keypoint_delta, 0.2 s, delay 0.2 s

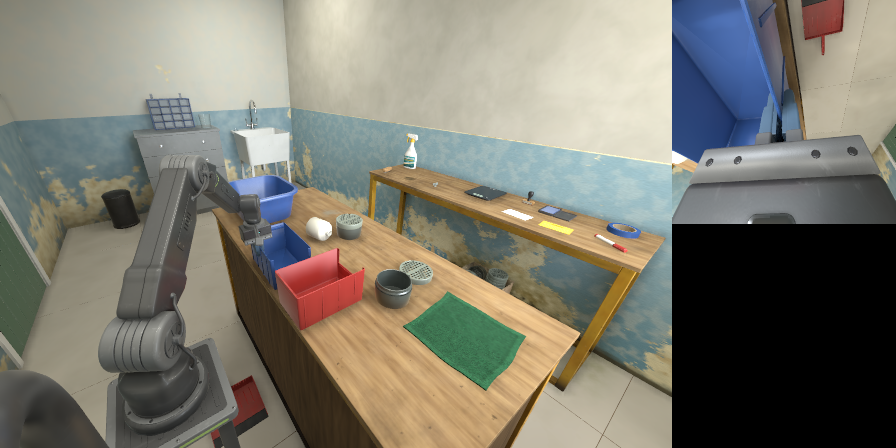R -273 534 835, 3 100 2, -84 3 -54, 3. Camera 636, 0 46 89, 100 0 0

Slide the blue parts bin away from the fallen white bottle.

R488499492498500499506500504
